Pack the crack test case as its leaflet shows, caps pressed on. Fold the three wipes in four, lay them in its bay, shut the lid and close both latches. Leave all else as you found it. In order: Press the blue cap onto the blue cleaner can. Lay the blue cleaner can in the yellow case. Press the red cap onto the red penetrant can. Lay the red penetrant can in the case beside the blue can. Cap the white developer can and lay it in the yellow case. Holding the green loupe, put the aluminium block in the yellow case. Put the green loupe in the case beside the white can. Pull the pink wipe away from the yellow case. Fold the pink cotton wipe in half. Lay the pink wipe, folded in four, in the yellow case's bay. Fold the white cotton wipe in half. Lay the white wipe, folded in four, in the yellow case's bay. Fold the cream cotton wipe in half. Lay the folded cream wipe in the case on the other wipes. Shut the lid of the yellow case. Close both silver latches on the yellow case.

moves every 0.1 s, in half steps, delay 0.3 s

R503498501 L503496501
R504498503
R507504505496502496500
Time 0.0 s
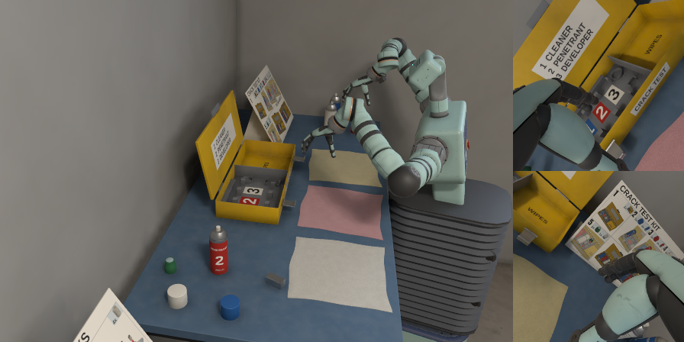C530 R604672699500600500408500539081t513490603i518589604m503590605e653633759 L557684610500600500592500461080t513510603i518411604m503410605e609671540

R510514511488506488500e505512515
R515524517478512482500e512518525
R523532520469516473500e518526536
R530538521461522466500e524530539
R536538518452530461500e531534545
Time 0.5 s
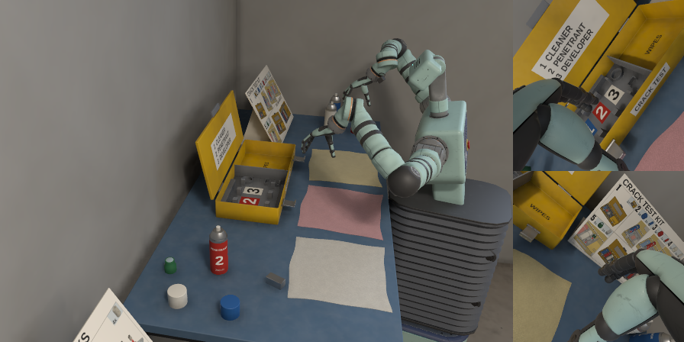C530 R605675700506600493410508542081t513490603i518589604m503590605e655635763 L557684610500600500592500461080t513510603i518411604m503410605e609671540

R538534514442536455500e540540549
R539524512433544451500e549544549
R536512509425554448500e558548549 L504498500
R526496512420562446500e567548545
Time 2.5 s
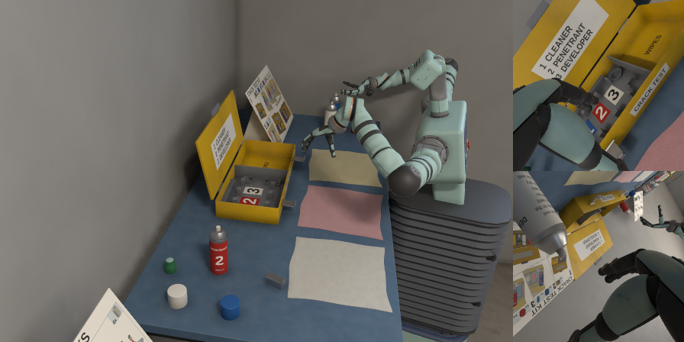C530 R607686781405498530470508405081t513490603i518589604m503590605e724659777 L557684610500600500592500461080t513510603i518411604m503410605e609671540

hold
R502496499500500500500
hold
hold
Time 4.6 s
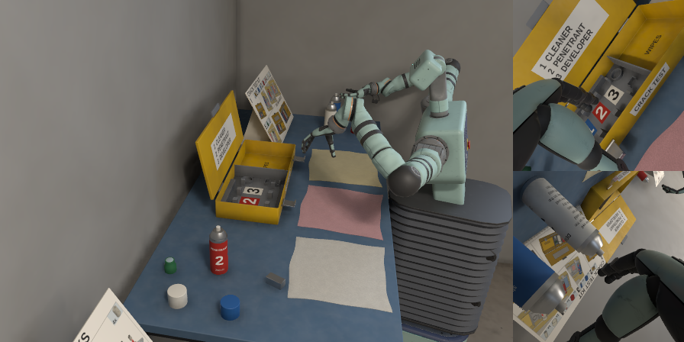C530 R609699790410509542458500409081t513491603i518588605m503588605e721661779 L557684610500600500592500461080t513510603i518411604m503410605e609671540

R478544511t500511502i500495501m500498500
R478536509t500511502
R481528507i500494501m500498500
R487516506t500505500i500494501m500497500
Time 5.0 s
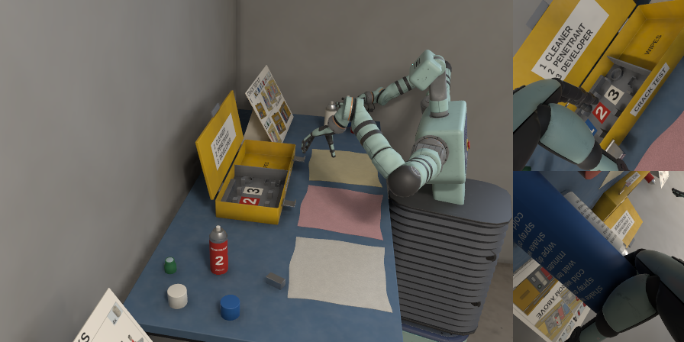C530 R605710792410509543457500410079t513494605i518585605m503586605e712664783 L557684610500600500592500461080t513510603i518411604m503410605e609671540

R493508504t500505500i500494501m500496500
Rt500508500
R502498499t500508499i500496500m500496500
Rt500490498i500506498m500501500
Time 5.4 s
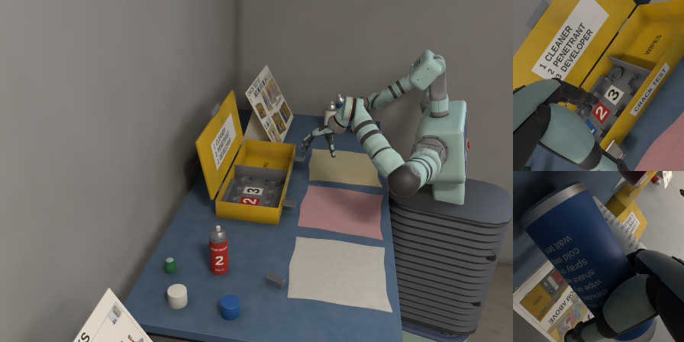C530 R601716794410509543457500410064t513504606i518578607m503584605e707666785 L557684610500600500592500461080t513510603i518411604m503410605e609671540

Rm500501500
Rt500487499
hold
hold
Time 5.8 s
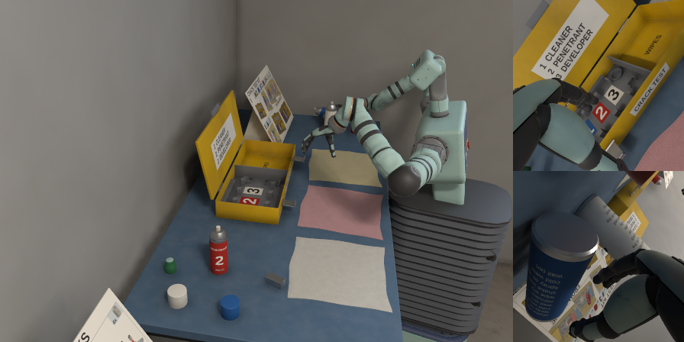C530 R600717794410509543457500410060t513506605i518577606m504581605e707666785 L557684610500600500592500461080t513510603i518411604m503410605e609671540

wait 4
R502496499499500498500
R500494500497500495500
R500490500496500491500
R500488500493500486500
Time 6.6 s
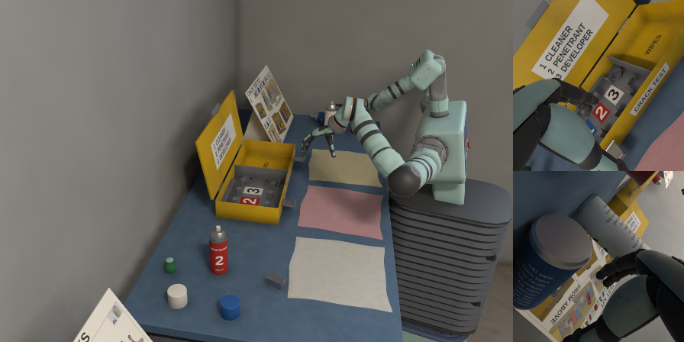C530 R600717794410509543457500410073t513497605i518582605m503582605e707666785 L557684610500600500592500461080t513510603i518411604m503410605e609671540

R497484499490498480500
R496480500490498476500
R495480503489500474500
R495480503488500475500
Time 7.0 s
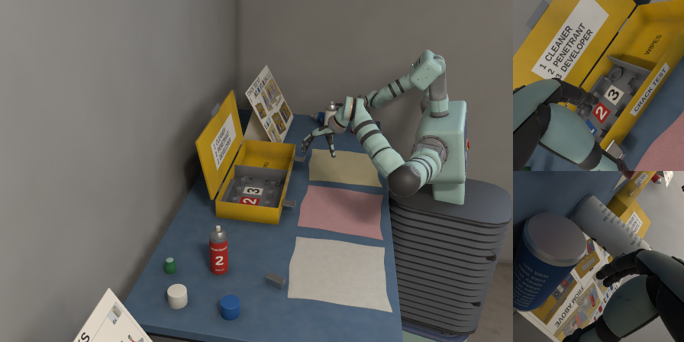C530 R600715794411519542457500410073t513497605i518582605m503582605e709665785 L557684610500600500592500461080t513510603i518411604m503410605e609671540

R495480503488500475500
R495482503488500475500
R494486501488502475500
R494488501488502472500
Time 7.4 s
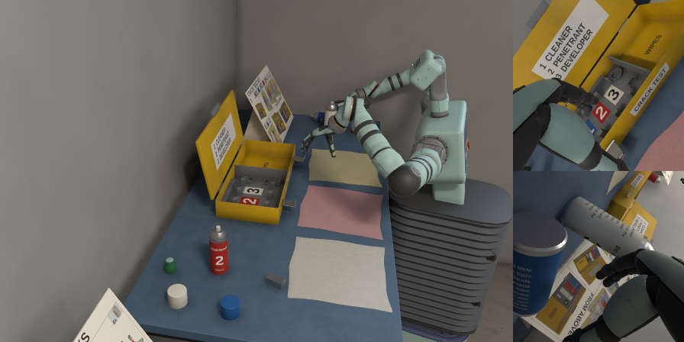C530 R599712795416539539458500409073t513497605i518582605m503582605e709663784 L557684610500600500592500461080t513510603i518411604m503410605e609671540

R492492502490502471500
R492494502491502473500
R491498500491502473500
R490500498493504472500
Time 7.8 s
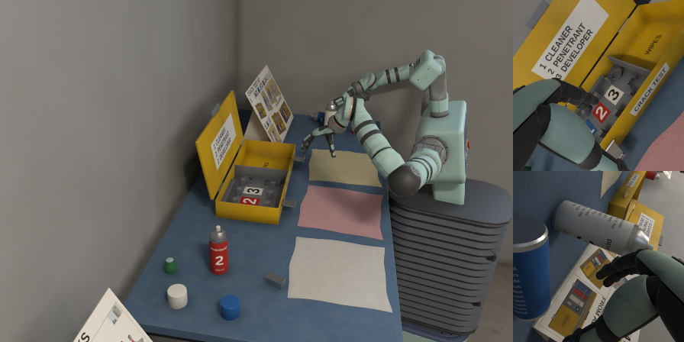C530 R597710795426558535457501410073t513497605i518582605m503582605e705662785 L557684610500600500592500461080t513510603i518411604m503410605e609671540

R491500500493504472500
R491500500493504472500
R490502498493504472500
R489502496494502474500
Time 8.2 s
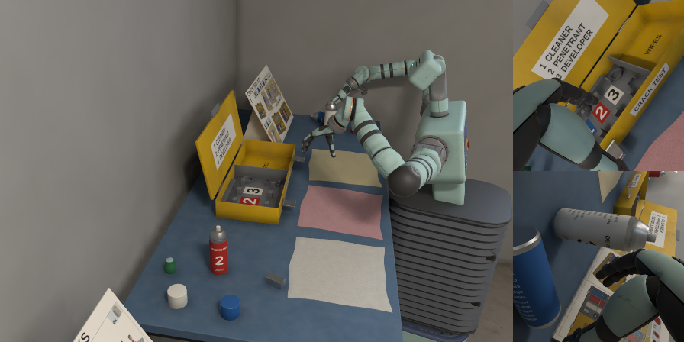C530 R595711796441574533456504410073t513497605i518582605m503582605e697661786 L557684610500600500592500461080t513510603i518411604m503410605e609671540

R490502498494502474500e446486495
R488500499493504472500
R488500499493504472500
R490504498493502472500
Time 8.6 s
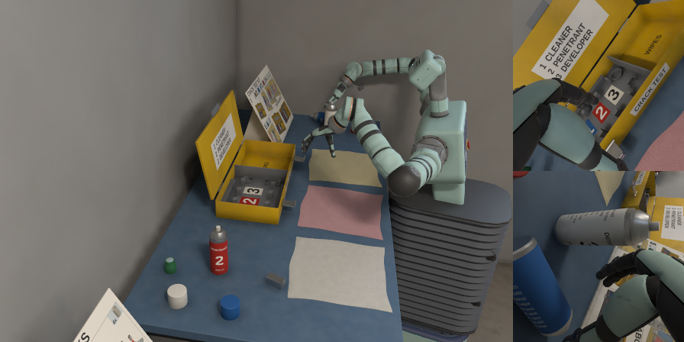C530 R593713795458586529456509411073t513497605i518582605m503582605e687659785 L557684610500600500592500461080t513510603i518411604m503410605e609671540

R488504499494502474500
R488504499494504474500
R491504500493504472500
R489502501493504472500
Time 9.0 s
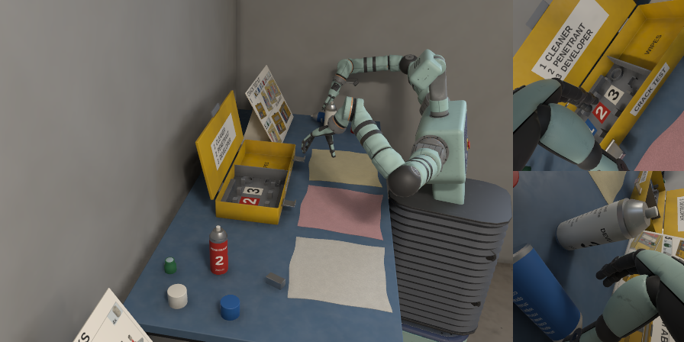C530 R591714795478594525456513411073t513497605i518582605m503582605e675658783 L557684610500600500592500461080t513510603i518411604m503410605e610671540

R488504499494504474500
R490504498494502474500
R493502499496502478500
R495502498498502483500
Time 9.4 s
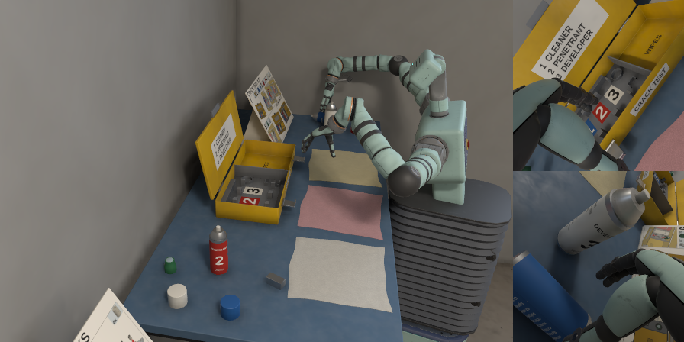C530 R589716796499598519457517412073t513497605i518582605m503582605e661659779 L557684610500600500592500461080t513510603i518411604m503410605e610671540

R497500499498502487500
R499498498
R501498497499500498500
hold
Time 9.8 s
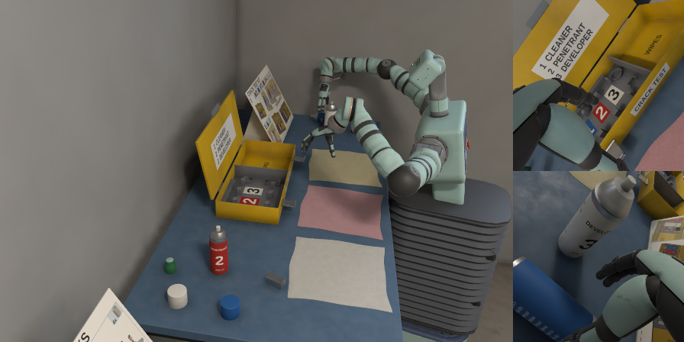C530 R587717795515598516458520412073t513497605i518582605m503582605e650662775 L557684610500600500592500461080t513510603i518411604m503410605e610671540

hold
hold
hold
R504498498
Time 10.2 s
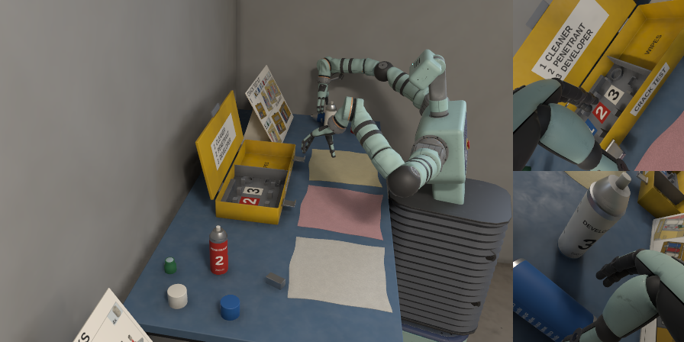C530 R587717795516598515458520411073t513497605i518582605m503582605e649663774 L557684610500600500592500461080t513510603i518411604m503410605e610671540

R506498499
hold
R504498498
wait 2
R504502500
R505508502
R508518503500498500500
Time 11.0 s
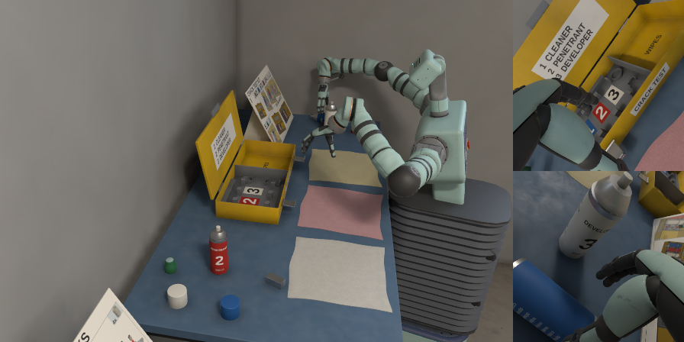C530 R587717795516598515458520411073t513497605i518582605m503582605e649663774 L557684610500600500592500461080t513510603i518411604m503410605e610671540

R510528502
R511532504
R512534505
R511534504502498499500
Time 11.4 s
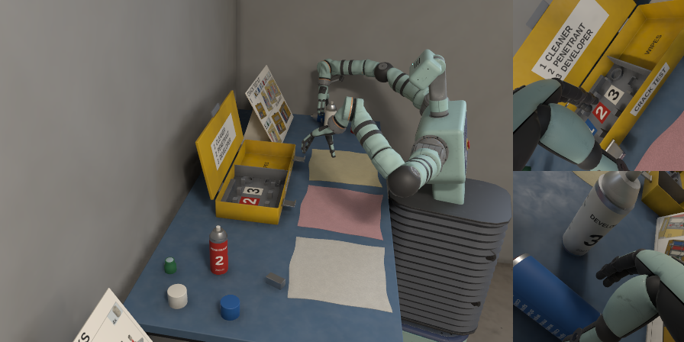C530 R588722796517597515459521411073t513497605i518582605m503582605e650665775 L557684610500600500592500461080t513510603i518411604m503410605e610671540

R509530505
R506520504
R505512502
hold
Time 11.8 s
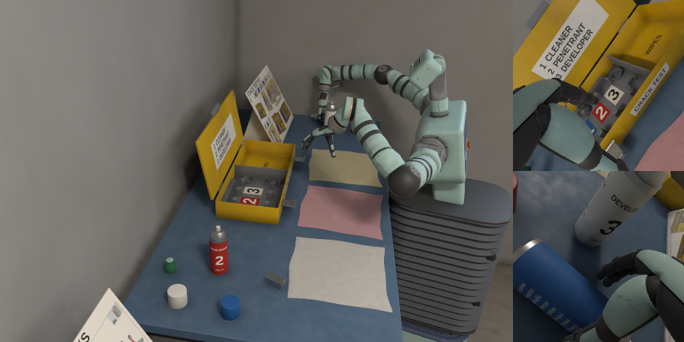C530 R590729797517597516460521411073t513497605i518582605m503582605e650669776 L557684610500600500592500461080t513510603i518411604m503410605e610671540

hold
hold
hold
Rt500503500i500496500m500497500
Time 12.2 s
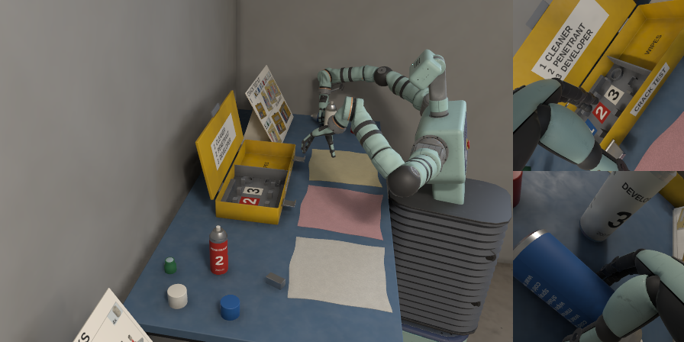C530 R590731798517597516460521411073t513497605i518582605m503582605e650670776 L557684610500600500592500461080t513510603i518411604m503410605e610671540

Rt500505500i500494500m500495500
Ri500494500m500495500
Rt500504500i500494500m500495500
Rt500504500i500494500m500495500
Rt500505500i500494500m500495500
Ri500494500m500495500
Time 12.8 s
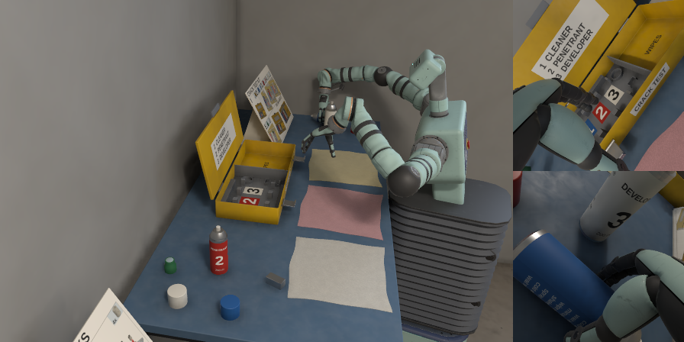C530 R590731798517597516460521411062t513502605i518575605m504577605e650669776 L557684610500600500592500461080t513510603i518411604m503410605e610671540

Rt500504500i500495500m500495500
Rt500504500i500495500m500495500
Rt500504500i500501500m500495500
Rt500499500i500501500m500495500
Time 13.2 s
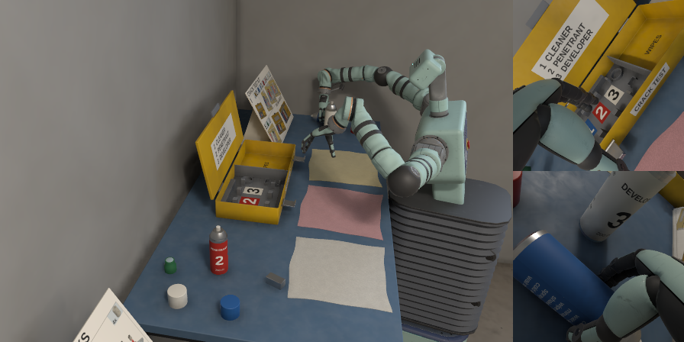C530 R590731798517597516460521411051t513506605i517569605m504571605e650669776 L557684610500600500592500461080t513510603i518411604m503410605e610671540

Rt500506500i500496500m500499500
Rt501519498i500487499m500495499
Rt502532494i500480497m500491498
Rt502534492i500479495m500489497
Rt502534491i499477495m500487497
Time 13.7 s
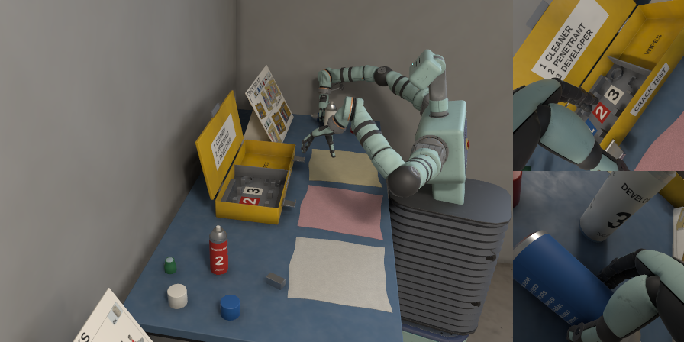C530 R590731798517597516460521411049t513507605i518568605m504568605e650669776 L557684610500600500592500461080t513510603i518411604m503410605e610671540

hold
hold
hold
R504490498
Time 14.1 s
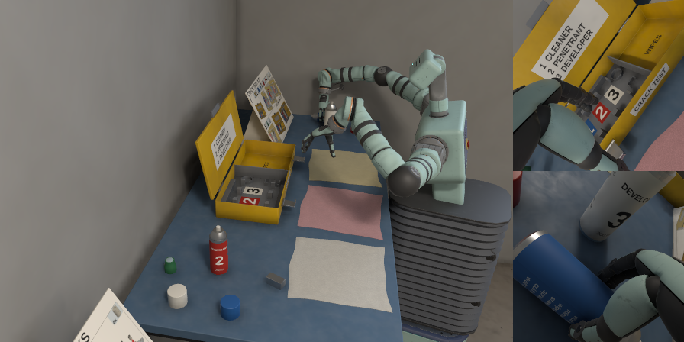C530 R590731798517597516460521411045t513509605i517567605m503567605e650669776 L557684610500600500592500461080t513510603i518411604m503410605e610671540

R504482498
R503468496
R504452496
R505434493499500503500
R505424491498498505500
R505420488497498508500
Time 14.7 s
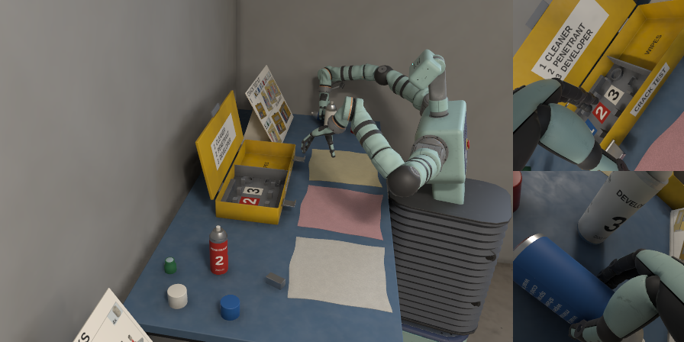C530 R590727798517597516460521411045t513509605i517567605m503567605e651666776 L557684610500600500592500461080t513510603i518411604m503410605e610671540

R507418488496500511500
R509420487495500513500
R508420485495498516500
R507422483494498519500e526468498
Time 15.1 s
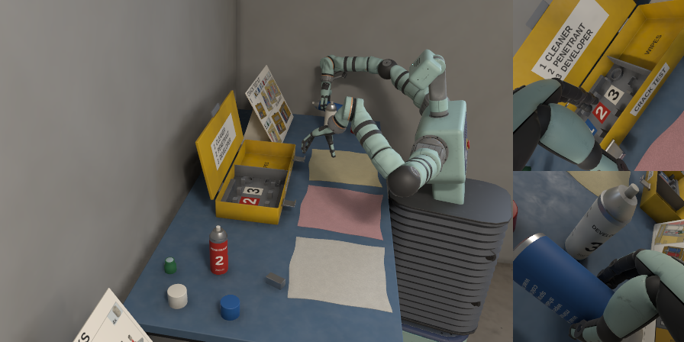C530 R590711796511598515460518410045t513509605i517567605m503567605e656658777 L557684610500600500592500461080t513510603i518411604m503410605e610671540

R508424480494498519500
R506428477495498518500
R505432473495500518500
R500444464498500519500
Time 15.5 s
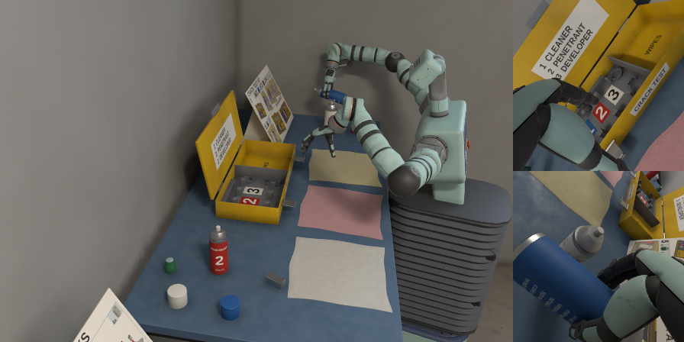C530 R591694793498599511459509409045t513509605i517567605m503567605e664650777 L557685610500600500592500461080t513510603i518411604m503410605e609671540

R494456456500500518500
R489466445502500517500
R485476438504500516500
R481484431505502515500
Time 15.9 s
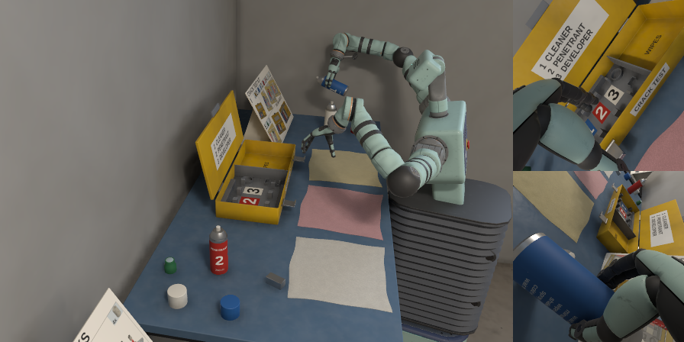C530 R590681786484598510459502409045t513509605i517567605m503567605e672647778 L557684610500600500592500461080t513510603i518411604m503410605e609671540

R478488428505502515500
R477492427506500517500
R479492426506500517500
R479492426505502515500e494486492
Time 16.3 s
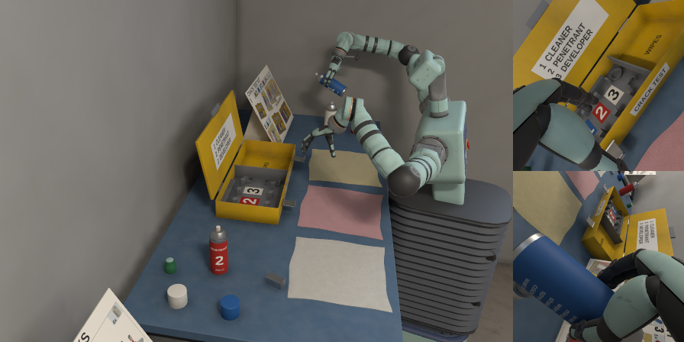C530 R585677772473595514457501410045t513509605i517567605m503567605e676645778 L557684610500600500592500461080t513510603i518411604m503410605e609671540

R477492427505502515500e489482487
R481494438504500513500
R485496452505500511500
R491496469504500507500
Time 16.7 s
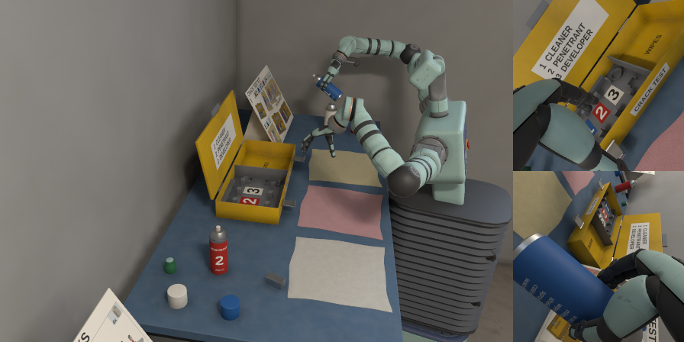C530 R579676757462590519456500410045t513509605i517567605m503567605e676642776 L557684610500600500592500461080t513510603i518411604m503410605e610671540

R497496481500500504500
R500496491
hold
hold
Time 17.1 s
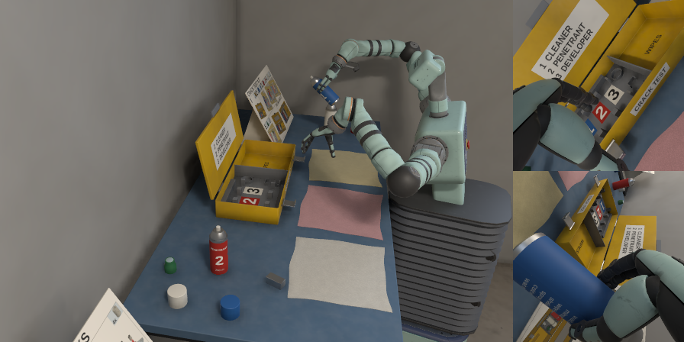C530 R576675747456587522456500410045t513509605i517567605m503567605e674641775 L557684610500600500592500461080t513510603i518411604m503410605e609671540

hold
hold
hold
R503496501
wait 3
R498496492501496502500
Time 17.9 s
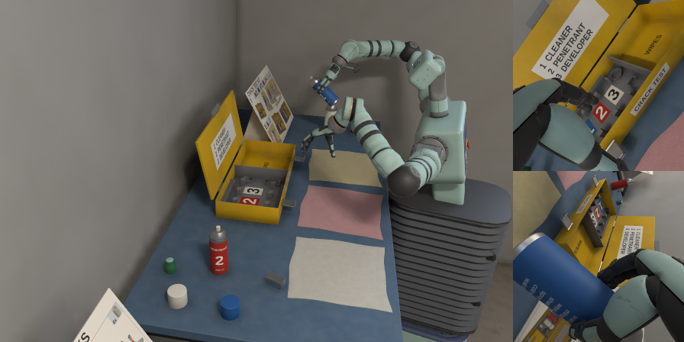C530 R575675747455587521456499410045t513509605i517567605m503567605e674641775 L557684610500600500592500461080t513510603i518411604m503410605e609671540

R486496467504486507500e478496491
R470496435508474516500e461488479
R456494403508466525500e449482469
R452492385507464532500e447476461
R457488390508470538500e455468453
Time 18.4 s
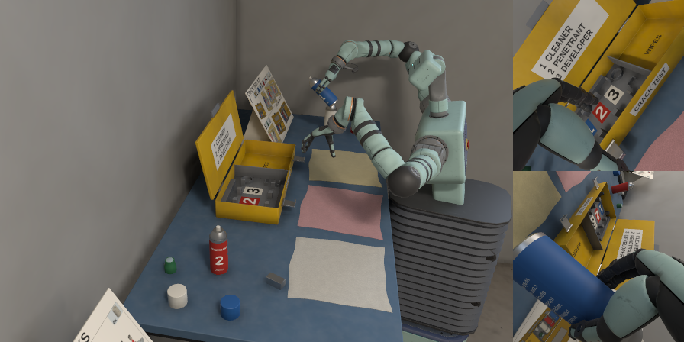C530 R572675742450584520463500407045t513509605i517567605m503567605e670639773 L557684610500600500592500461080t513510603i518411604m503410605e609671540

R467488407506480539500e469462451
R476490429504490536500e479464453
R482494451503498534500e483472461
R485498465503506534500e485486474
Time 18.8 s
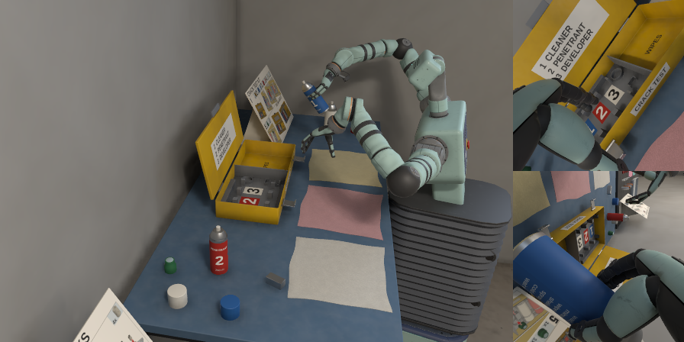C530 R561674718428568510486500401045t513509605i517567605m503567605e661632763 L557685610500600500592500461080t513510603i518411604m503410605e609671540

R488504475504512536500e481506494
R494516483506518535500e474536520
R499524494507522532500e468562538
R504530504507524528500e464580545
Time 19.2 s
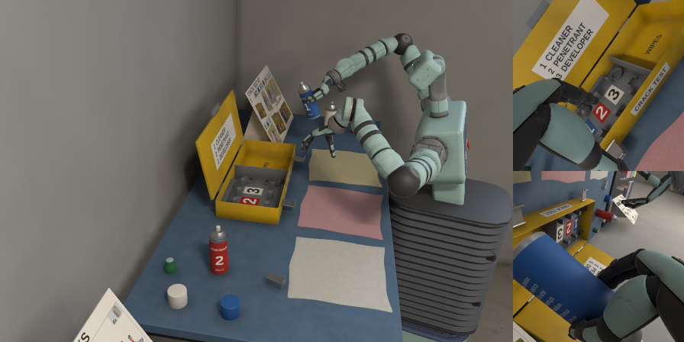C530 R555673708413547513485499401045t513509605i517567605m503567605e657628757 L557684610500600500592500461080t513510603i518411604m503410605e609671540

R511530508508522525500e465588542
R513528509509522522500e467584532
R515526508507520519500e470574521
R517524507505516515500e476562514
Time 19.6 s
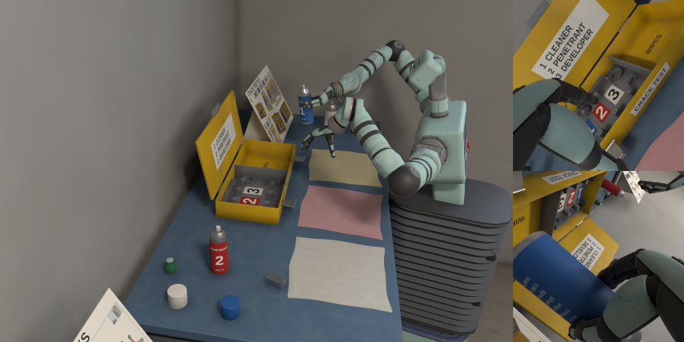C530 R554678707408526530469500405045t513509605i517567605m503567605e651643766 L557684610500600500592500461080t513510603i518411604m503410605e609671540

R516520505506514513500e483548511
R513512505504510509500e487534506
R509506505503506505500
hold
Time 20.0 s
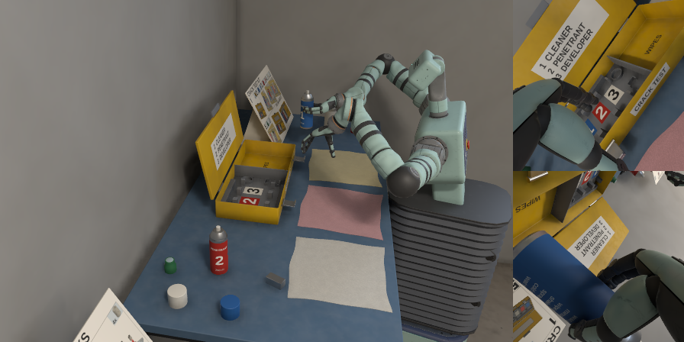C530 R557684709411513544456500410045t513509605i517567605m503567605e646656769 L557684610500600500592500461080t513510603i518411604m503410605e610671540

hold
hold
hold
hold
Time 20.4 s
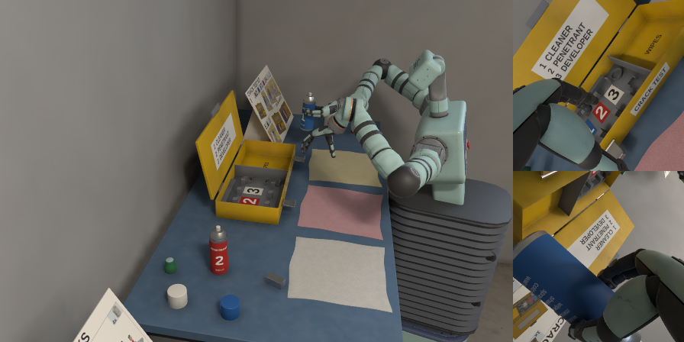C530 R558686710412509547453500412045t513509605i517567605m503567605e645659770 L557684610500600500592500461080t513510603i518411604m503410605e609671540

Rt500534491i500477494m501488497
B500504501
B501511502
B501518504
B501525506
B501533507
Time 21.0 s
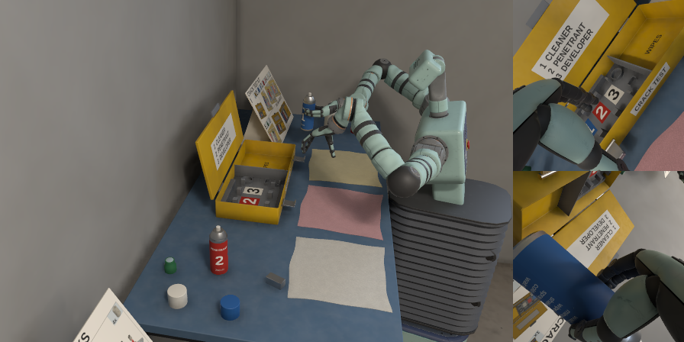C530 R558686709412509547453500412045t512509605i518566605m504567605e643659767 L557684609500600500592500461080t513510603i518411604m503410605e609671537

Rt503534491 B502539508
B502545510
B502551512
B502556513
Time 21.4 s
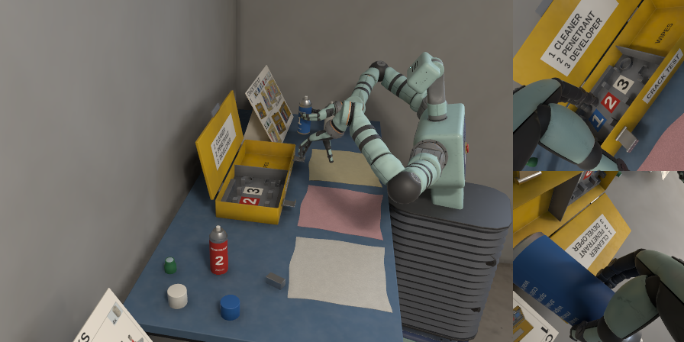C530 R551686695411509545455500411045t511509604i518566605m504567605e635659754 L552684595500600500593500463080t513510603i518411604m503410605e605671523

B502560513
B502564514
Rt504534491 B502567515
B503569515
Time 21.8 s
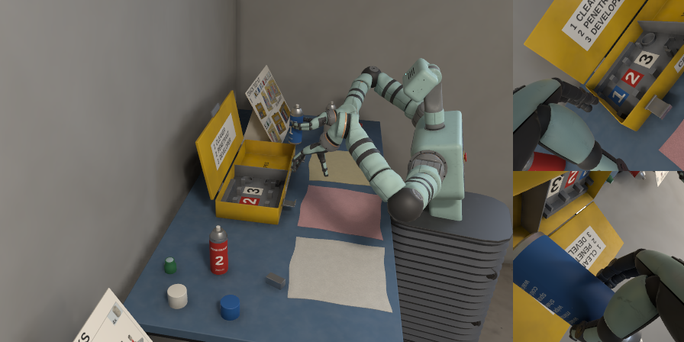C530 R540686669410509542458500409045t512509604i518566605m504567605e621659730 L545684569500600500594500466080t513510603i518411604m503410605e600671498

B503570515
B502571516
B502570516
B503569515
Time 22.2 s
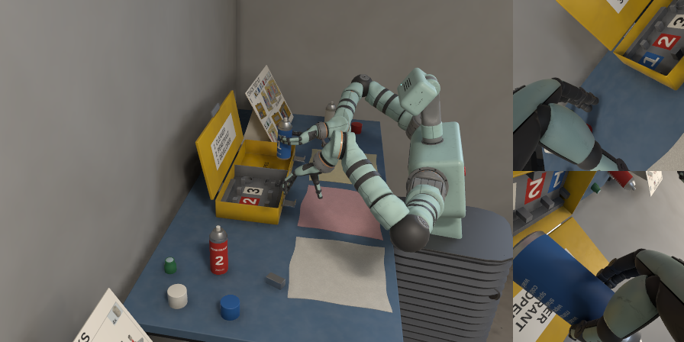C530 R527686634408509538462501408045t513509605i518566605m504567605e605659699 L536684535500600500596500470080t513510603i518411604m503410605e594671466

B503567515
B502564514
B502560513
B502555512
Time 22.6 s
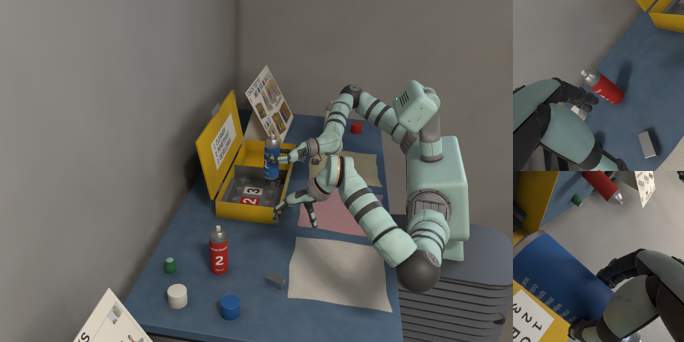C530 R515686598406509534466501406045t513509605i518566605m504567605e590659667 L529684499500600500597500475080t513510603i518411604m503410605e590671434

B502551511
B502545510
B502539509
B501533507
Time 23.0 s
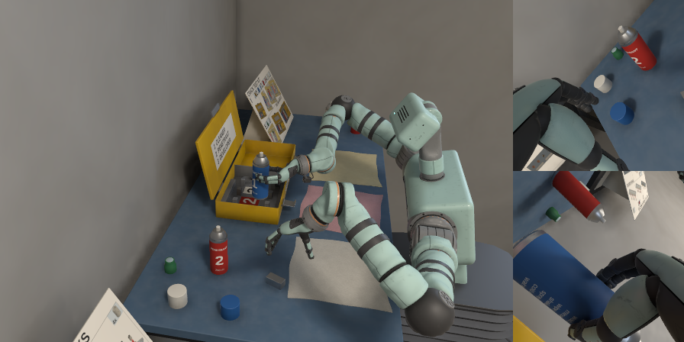C530 R506686568405509530470501405045t513509605i518566605m504567605e579659640 L524685469500600500598500479080t513510603i518411604m503410605e588671408

B501525505
B501518504
R505496506498500501500 B500511503
hold
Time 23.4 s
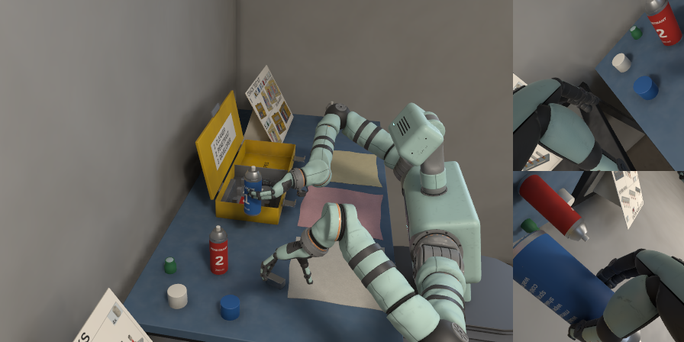C530 R501686548404509527472501404045t513509605i518566605m504567605e573659624 L521685450500600500598500481080t513510603i518411604m503410605e587670392

hold
hold
hold
R501496497
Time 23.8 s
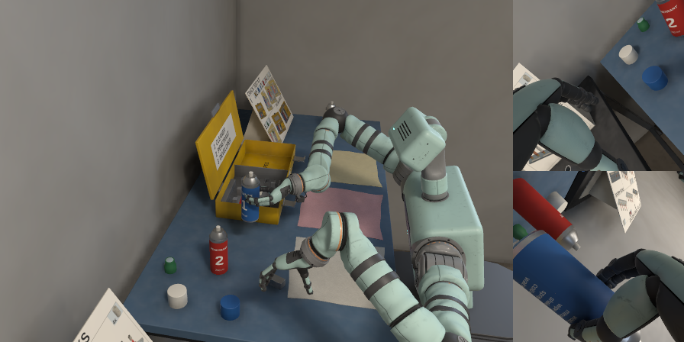C530 R500686543404509527473500404045t513509605i518566605m504567605e572659621 L521685446500600500598500482080t513510603i518411604m503410605e588670389

hold
Rt504535491
hold
hold
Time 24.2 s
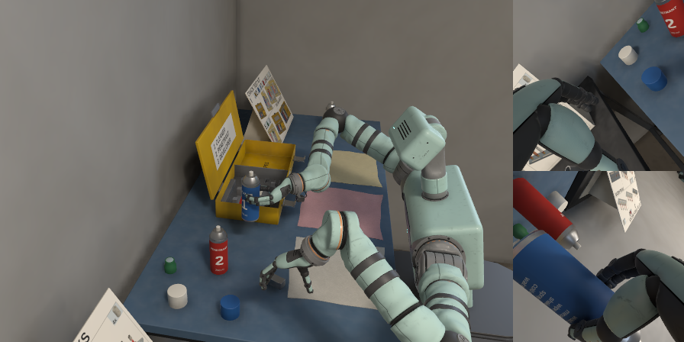C530 R500686544404509527473500404045t513509605i518566605m504567605e572659621 L521685446500600500598500482080t513510603i518411604m503410605e588671389

hold
R503500501 L500500504
R503508501 L494506510500502500500
R504518503t501535491 L485514519500504500500
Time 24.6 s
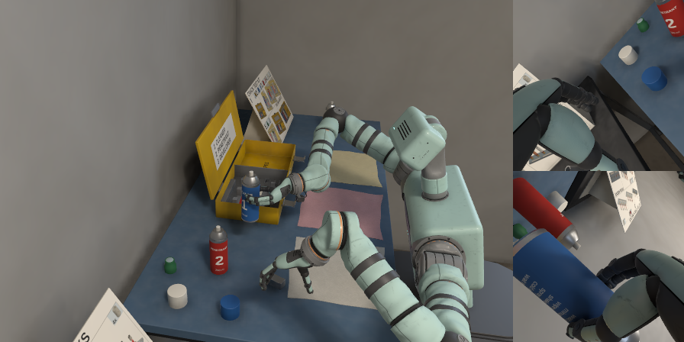C530 R500686544404509527473500404045t515509605i518566605m504566605e572659621 L521684446500600500598500482080t513510603i518411604m503410605e588671389

R504528503 L475520530500504500500
R502538504 L464530540500506500500
R503546505502500499500 L456538546501508502500
R504546507e491532500 L454540547502508504500
